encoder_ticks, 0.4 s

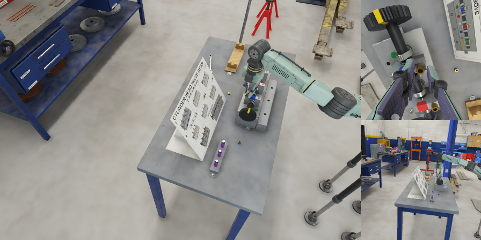R joints -60 115 90 67 -114 -100 -95, 771 239 182, -1 0 -100, 100 -7 -1, 21. Torso joints 602. Base. Camera 499 1117 1107, 38 -47 -80, -80 -60 -3
1367,3362,3074,2810,752,911,963,21,602,0,0,2048

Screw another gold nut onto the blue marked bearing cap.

1367,3364,3078,2811,751,918,522,7,602,0,0,2048
